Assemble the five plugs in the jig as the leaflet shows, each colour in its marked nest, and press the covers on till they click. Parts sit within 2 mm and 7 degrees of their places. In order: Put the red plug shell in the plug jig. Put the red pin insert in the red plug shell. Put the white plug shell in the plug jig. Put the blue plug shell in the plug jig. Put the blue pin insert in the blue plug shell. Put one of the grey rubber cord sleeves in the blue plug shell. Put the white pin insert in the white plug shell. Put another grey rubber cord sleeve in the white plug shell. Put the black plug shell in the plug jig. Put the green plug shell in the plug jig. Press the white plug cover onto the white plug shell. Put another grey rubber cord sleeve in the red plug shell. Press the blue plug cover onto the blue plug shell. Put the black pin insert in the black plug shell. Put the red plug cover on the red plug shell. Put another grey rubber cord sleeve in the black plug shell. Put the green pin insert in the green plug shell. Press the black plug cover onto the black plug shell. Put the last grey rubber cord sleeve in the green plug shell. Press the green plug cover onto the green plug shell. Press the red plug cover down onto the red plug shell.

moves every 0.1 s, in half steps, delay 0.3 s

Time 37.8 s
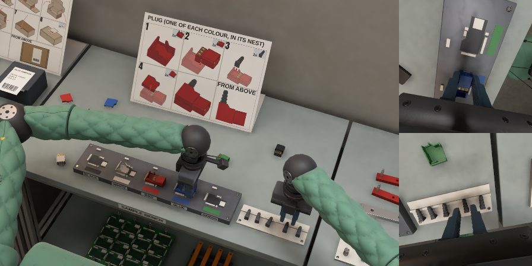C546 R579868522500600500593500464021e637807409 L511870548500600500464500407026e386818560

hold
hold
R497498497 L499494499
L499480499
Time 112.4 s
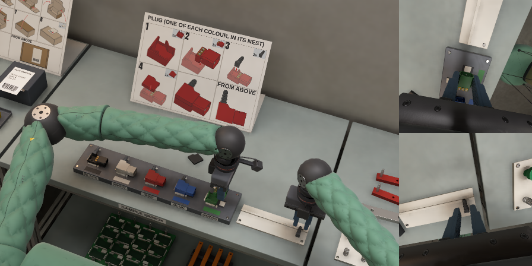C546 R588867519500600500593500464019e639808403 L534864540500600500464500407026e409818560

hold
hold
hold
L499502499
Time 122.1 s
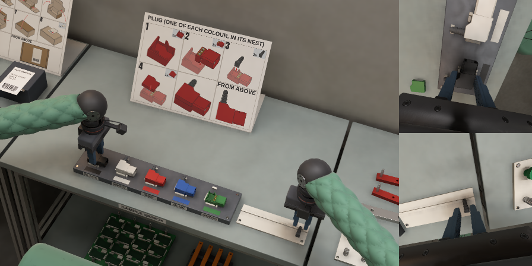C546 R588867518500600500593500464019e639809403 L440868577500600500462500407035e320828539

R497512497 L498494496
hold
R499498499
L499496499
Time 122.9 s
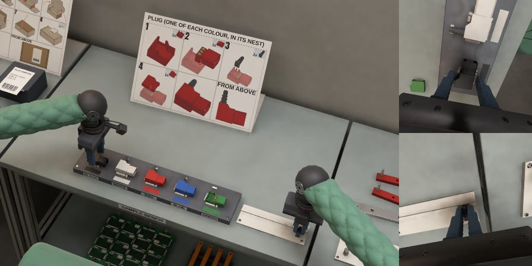C546 R588874519500600500594500465010e639812403 L440868577499600500462500407044e320828539

R500480497 L486466589499494499500
R494462500 L481496606500494500500
R478440510e489472528 L481524606501494499500e531510519
R456426520500502500500e482462548 L484542590501494499505
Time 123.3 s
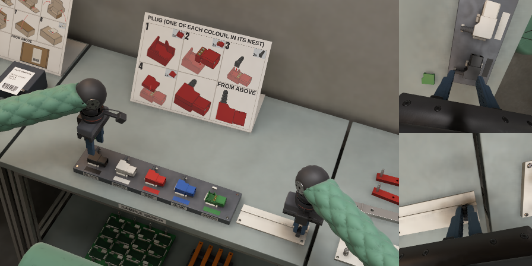C546 R588874519500600500594500465010e639811403 L439860583499600500464500407044e322824540

R424434534e473458575 L487546560
R401458546e465460597 L492540530501498501500
R390476552e458464607 L496522510503498500500
R387482555e454472612
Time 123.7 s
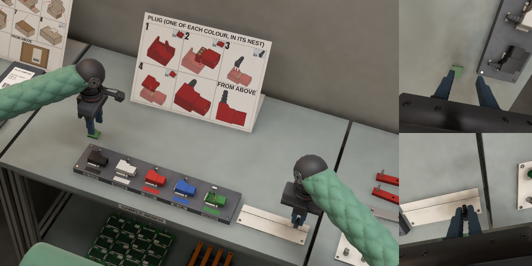C546 R584864521500600500593500464010e638807406 L436864604500600499468499405044e326825543

R387484555e449472612
R390484552e444474608
R387486555500502500500e439478609
R390492555e436484606
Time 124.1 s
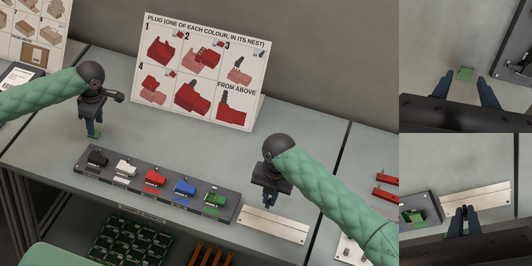C546 R565858531500600500593500464010e630798426 L435869608500600500469500405049e327827543

R398512549e439498599
R416530538e448508583
R453542520e469516553
R481540507
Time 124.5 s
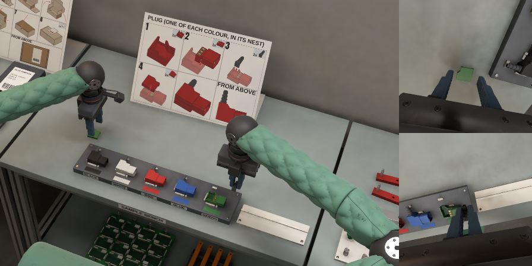C546 R540855545500600499593499463010e619792446 L435869608500600500469500405049e327827543

R497528500
R501516499
R501506499
hold
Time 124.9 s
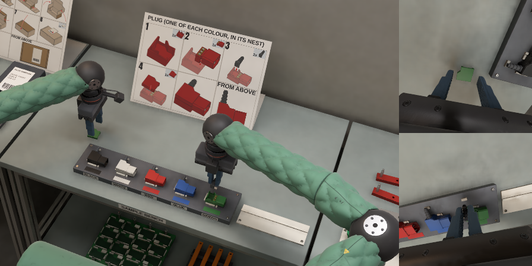C546 R527863551500600499593499463010e612793457 L435869608500600500469500405049e327827543

hold
hold
hold
hold
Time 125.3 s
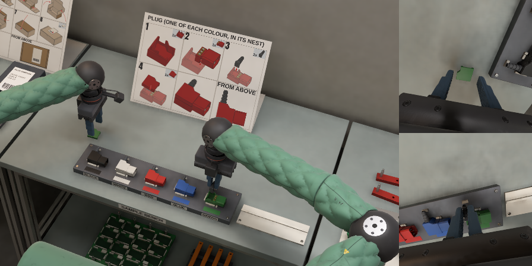C546 R527866551500600499593500463010e612794458 L435869608500600500469500405049e326827543

R503496497
R505496494 L503496497
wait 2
R501498499
L501496499
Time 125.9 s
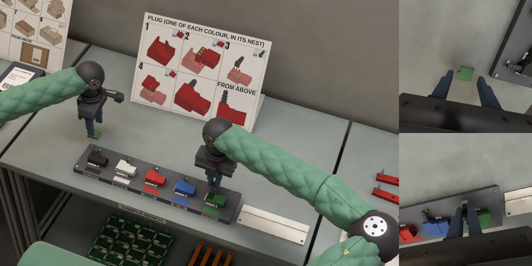C546 R528866551500600499593500463010e612794458 L435869608500600500469500405049e327827543

hold
R500502497501500499500
R498506496501500496500
R497508497
R499508499
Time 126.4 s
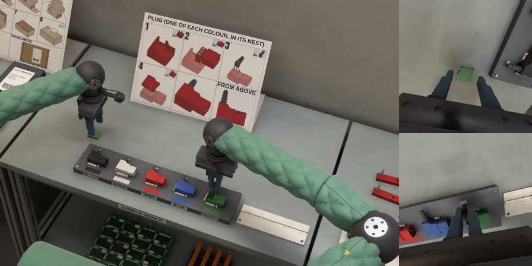C546 R528866551500600499593500463010e612795458 L435869608500600500469500405049e327827543

R501508499
R503508500
R503506500
R501506499
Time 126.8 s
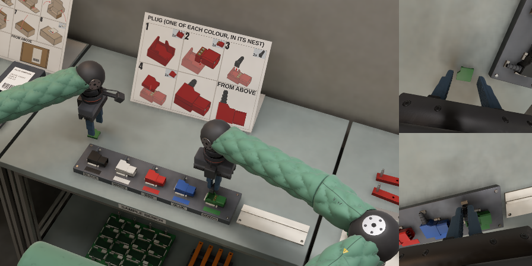C546 R527868551502600500593498463010e612795459 L435869608500600500469500405049e327827543

R500506497
R500506494
R500502494
hold
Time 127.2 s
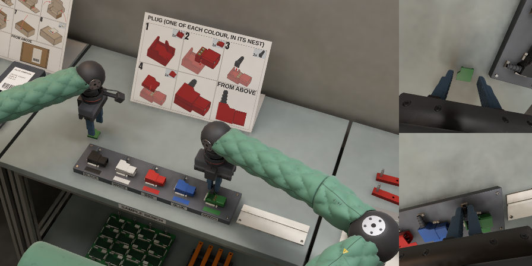C546 R528870551502600500593498463010e612796459 L435869608500600500469500405049e327827543

hold
R500498497500500500515 L501512499
R500498497500500500509 L501528499
L501534499
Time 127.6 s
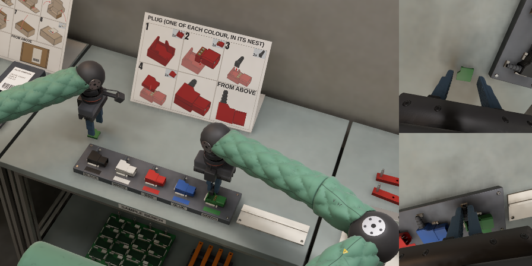C546 R528870551502600500593498463010e612796459 L435869608500600500469500405049e327827543

L501528499500500500474
L500514497
L500504497
hold
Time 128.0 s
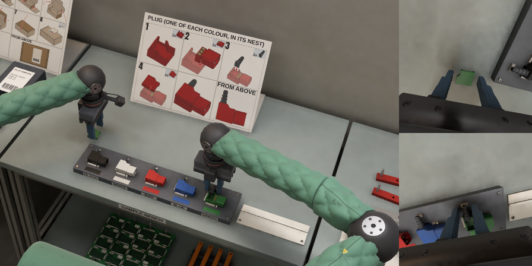C546 R527871551502600500593498463025e612796459 L435874608500600500469500405049e327829543

R501494499
R501482499
R501464499
R507440507e492480501
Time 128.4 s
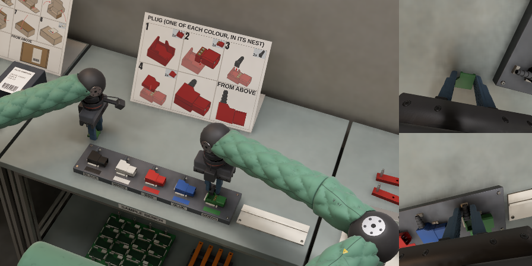C546 R527871550502600500593498463019e612796459 L435876608500600500469500405035e327830543

R518424522e487474502 L501496499
R537426549e485484511 L501484499
R555444573e483500522 L504466496
R566462588500500503500e479510532 L518440486
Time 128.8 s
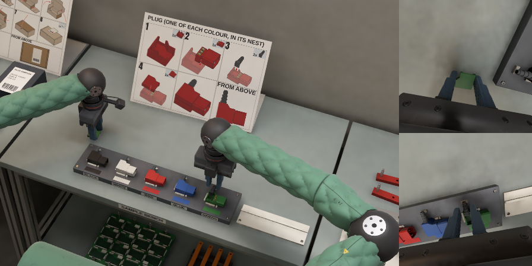C546 R528864551502600500593498463019e612793458 L435876608500600500469500405035e327830543

R572472593501500501529e476516540 L537426474500502500500
R574478592e472518544 L563432456
R571480589500500500500e466522550 L581450441500504500500
R570480593e458520556 L595464432
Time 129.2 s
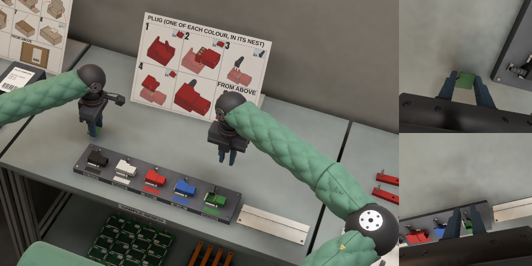C546 R538852565501600499593499463019e609791460 L436871607500600500469500405035e327828544

R570482593e453522560 L598478432499504501500
R568496592503500500500e450528563 L599482430
R565514584e450536563 L600484429500502500500
R546534557e463540550 L602484430501502499500
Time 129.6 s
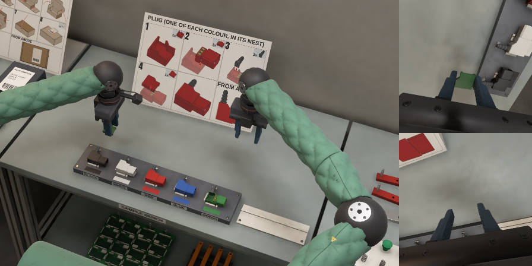C546 R552848582500600499593499463048e604793468 L449860598500600500467500406035e336822548

R523546528e478542537 L600486429500504500500
R509534508e487532523 L602486427500504500500
Re487520521 L600486429500504500500
L598486432
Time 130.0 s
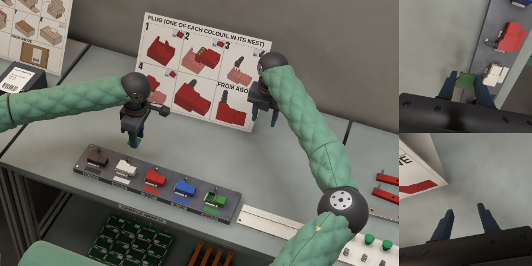C546 R566850601500600499593500463048e596797477 L472857582500600500465500406035e351819553

L599486430499504499500e600494519
L598488432e599492515
L598488432e600490511
L599492430501502499500e604498509
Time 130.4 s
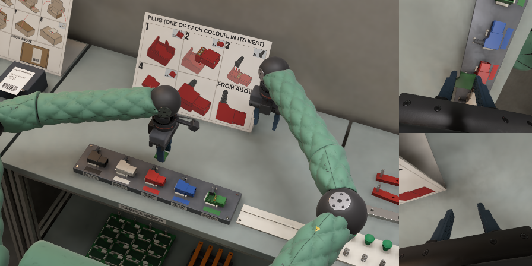C546 R567855603500600500593500463048e596800478 L493855567499600500463500407035e369816558

L596502430501504499500e605500505
L583522440500504500500
R497498497 L566540452
L539544471
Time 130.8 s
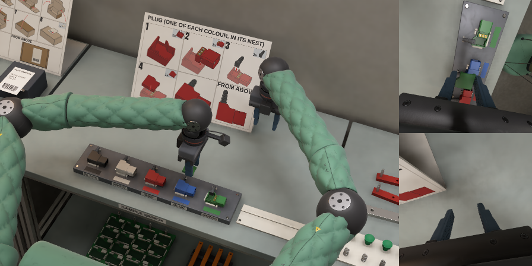C546 R567855603500600500593500463048e596800478 L514853553500600500461500408035e389813560

L515538486500502497500
L501528496
L499514499
L499504499
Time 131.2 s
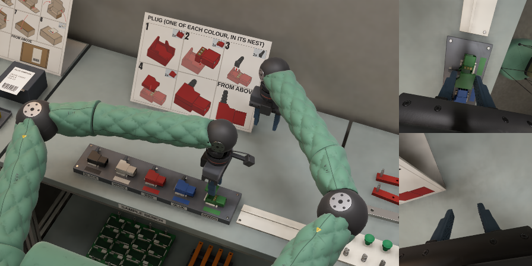C546 R568855602500600500593500463048e596800478 L528860543499600500460500408035e404815560

hold
hold
hold
hold
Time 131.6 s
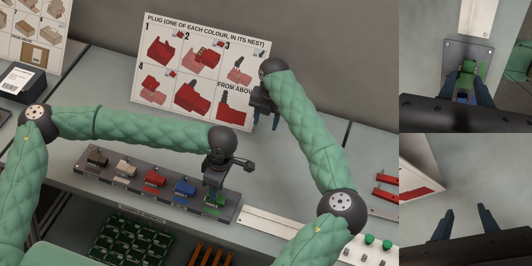C546 R567855602500600500593500463048e597800478 L529865542500600500459500409035e404818560

hold
R496496499 L496496499
R492496501 L493496499
hold
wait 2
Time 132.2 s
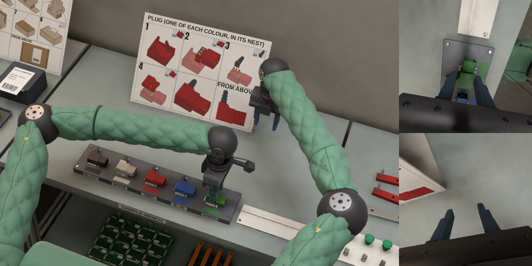C546 R567855602500600500593500463048e596800478 L529865542500600500459500409035e404818560

L499502499
L499508499500498500500
L499510499
L499508499
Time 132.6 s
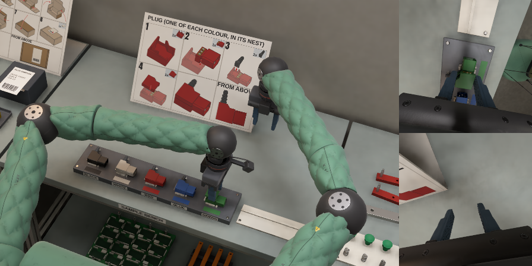C546 R567855603500600500593500463048e596800479 L528865542500600500459500409035e404818560

L497506497
L497504497
L499506499
L500510500
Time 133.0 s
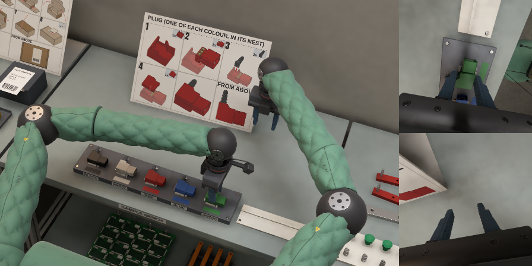C546 R567855603500600500593500463048e596800479 L528867542500600500460500409035e404819560

L500514500
L500518500e504510501
Le504510501
hold
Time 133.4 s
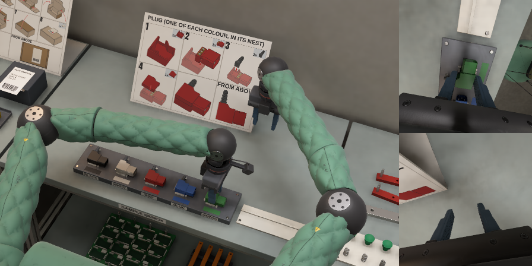C546 R567855603500600500593500463048e596800479 L528867542500600500460500409035e404820560

hold
L499512499
hold
L499510499500500497514
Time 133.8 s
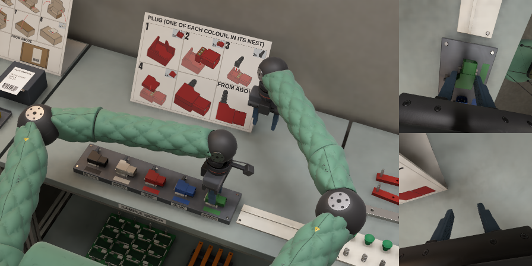C546 R567855603500600500593500463048e596800479 L528868542499600500460500409035e404819560

L499504499500500497510
L499498499
hold
L497490497
L497494497
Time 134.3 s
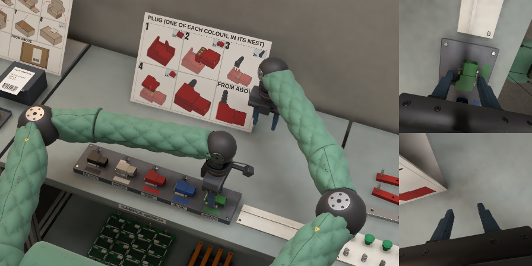C546 R567855603500600500593500463048e596800479 L529869543500600500460500408049e404820560

L497494497
L499482499
L497464497
L496438486
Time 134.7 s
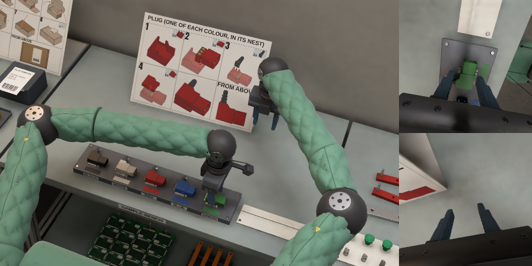C546 R567855603500600500593500463048e596800478 L528868542501600500460500408045e404819560

L493420472
L488412447e507458493
L484414424e508456491
L482414415e509456490
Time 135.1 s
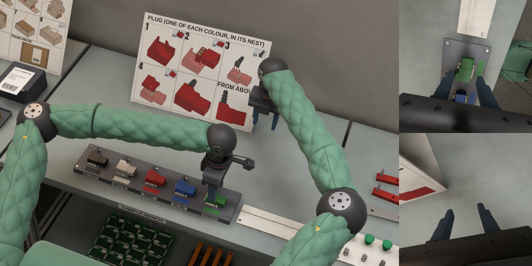C546 R567855603500600500593500463048e596800478 L528859541501600500460500408045e404816560

L481426419499500501535e511464491
L485458436
L489490453
L493506475
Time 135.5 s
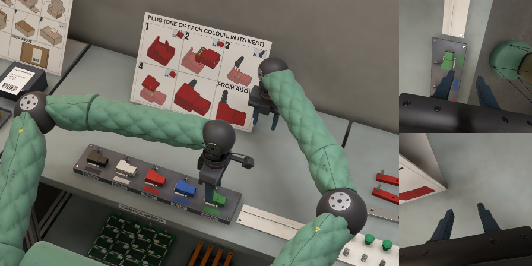C546 R567855603500600500593500463048e596800478 L525842526501600501460501408045e404805558

L497502492
hold
hold
hold
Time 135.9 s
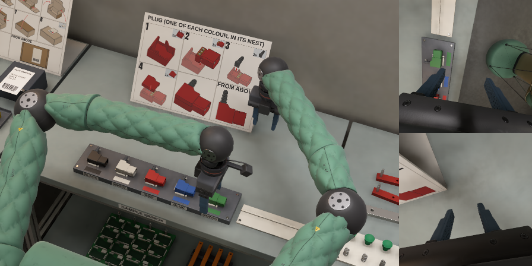C546 R567855603500600500593500463048e596800479 L523840518500600500460500408080e405802557

hold
hold
L485492511500500500469
L472490526
L453498544
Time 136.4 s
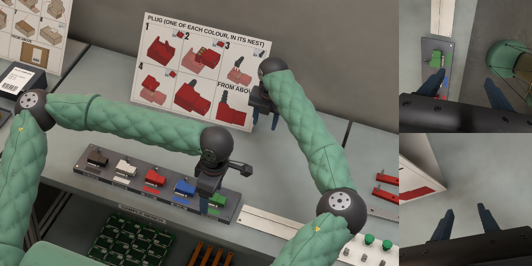C546 R567855603500600500593500463048e596800479 L523840518500600500460500408080e405802557

L438512558e430528507
L425518570500498500500e418532505
L421518577e412534503
L420516579500498500500e415534500
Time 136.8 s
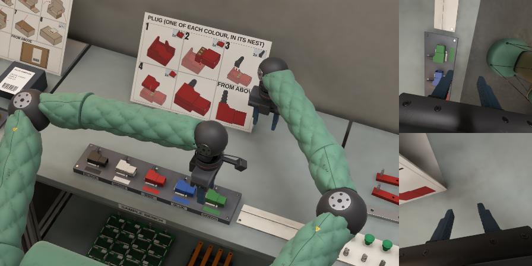C546 R567855603500600500593500463048e596800479 L518839523500600500460500408049e399803558

L420514579e418534497
L421514577501498501500e420532494
L424518574e427532492
L432532565500498500500e437538493
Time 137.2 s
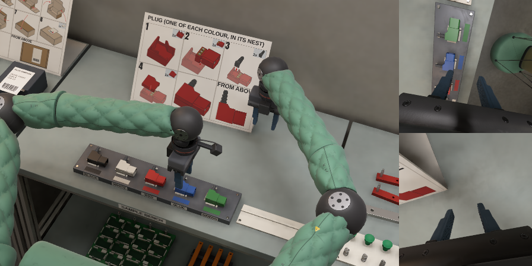C546 R567855603500600500593500463048e596800479 L503844539500600499461500408049e380808558

L450544547500498500500e456540496
L471546527e474536499
L489538512
L499520501
